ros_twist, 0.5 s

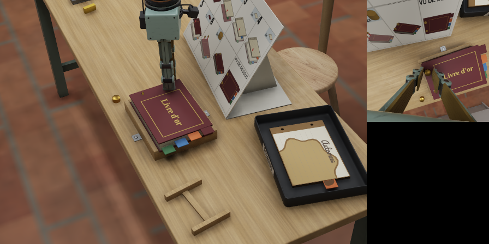R 793 -464 88, 0 0 -100, 46 89 0, 32. Camera 1245 753 1130, -27 -68 -68, -91 41 -5

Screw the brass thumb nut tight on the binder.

twist: {linear: {x: 0.000, y: 0.000, z: 0.000}, angular: {x: 0.00, y: 0.00, z: 1.55}}
gripper: {position: 0.032}
